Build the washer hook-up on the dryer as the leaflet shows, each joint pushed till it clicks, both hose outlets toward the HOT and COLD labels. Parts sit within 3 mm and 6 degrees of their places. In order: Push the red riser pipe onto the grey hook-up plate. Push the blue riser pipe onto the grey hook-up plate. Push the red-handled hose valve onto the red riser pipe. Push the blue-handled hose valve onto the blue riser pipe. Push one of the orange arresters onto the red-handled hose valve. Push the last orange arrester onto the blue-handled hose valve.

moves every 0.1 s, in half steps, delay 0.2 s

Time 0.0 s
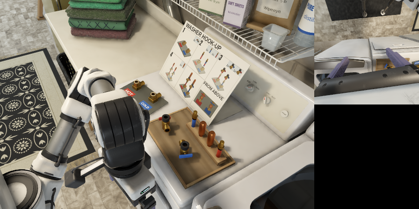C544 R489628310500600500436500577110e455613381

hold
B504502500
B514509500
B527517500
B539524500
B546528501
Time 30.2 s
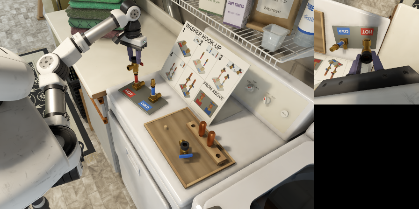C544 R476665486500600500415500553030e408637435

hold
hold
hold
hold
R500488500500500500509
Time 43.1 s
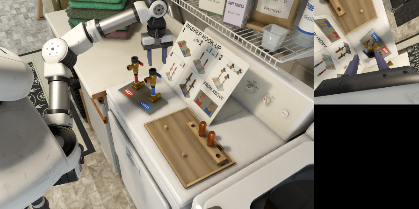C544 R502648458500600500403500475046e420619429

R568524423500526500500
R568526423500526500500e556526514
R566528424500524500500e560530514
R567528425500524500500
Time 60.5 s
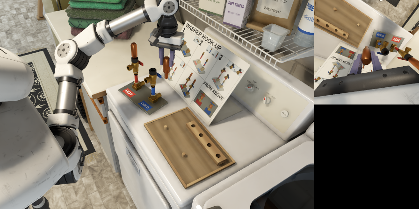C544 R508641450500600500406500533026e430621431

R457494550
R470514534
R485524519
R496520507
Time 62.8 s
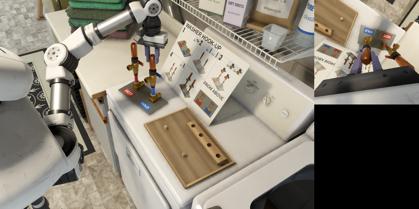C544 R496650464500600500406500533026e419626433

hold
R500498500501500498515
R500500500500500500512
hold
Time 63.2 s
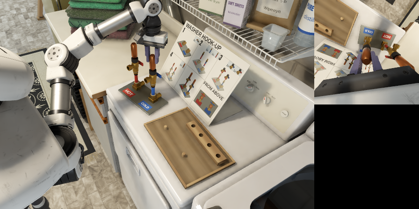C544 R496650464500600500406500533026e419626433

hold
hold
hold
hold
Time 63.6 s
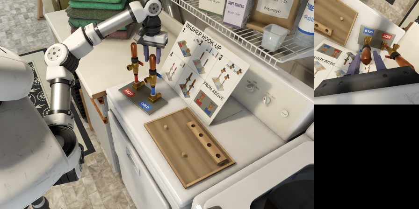C544 R496650464500600500406500533038e419626433

hold
R500488500500500500522
R500472500
R499450497
R494436494501500498540
R479446480500500500530
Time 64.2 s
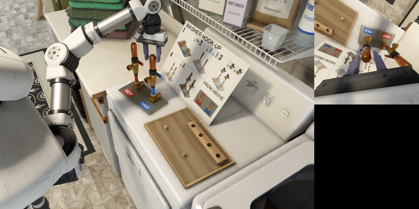C544 R496647465500600500406500533046e420625433

R463464464e462472477
R444480447
R447490451
R471498473500500500500
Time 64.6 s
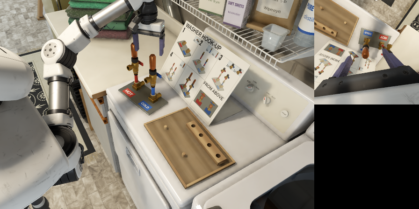C544 R492636460500600500406500533090e418619429

hold
hold
hold
hold
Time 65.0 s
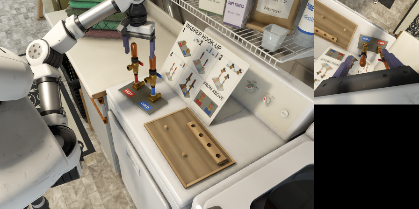C544 R485635454500600500405500533090e409618426

R500490500e501490498
R500474500e501472498
R500460500e500460500
R500452500e500454500
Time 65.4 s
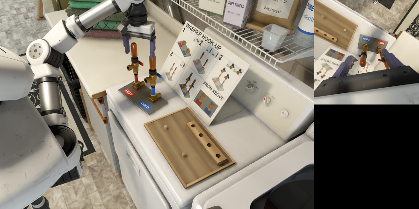C544 R485634454500600500405500533090e410617426

R500454500e500454500
R500462500e497458501
R500476500e497474501
hold
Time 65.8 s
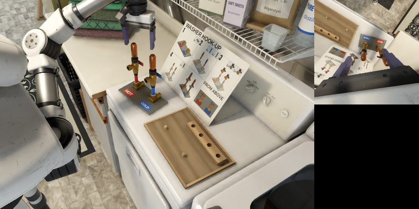C544 R485624454500600500405500533090e410607426

hold
hold
hold
hold
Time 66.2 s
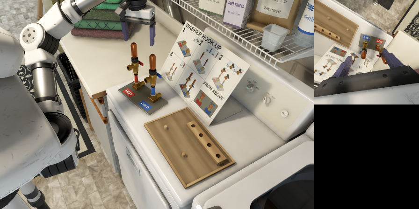C544 R485621454500600500405500533090e409604426

hold
hold
hold
hold
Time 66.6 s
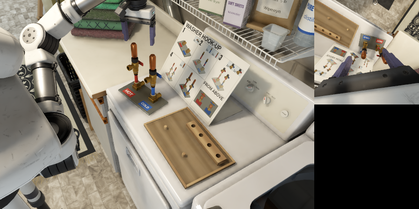C544 R485621454500600500405500533090e410604426

hold
hold
hold
hold
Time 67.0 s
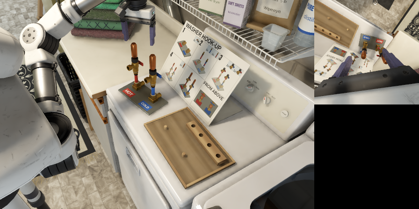C544 R485621454500600500405500533090e410604426

done
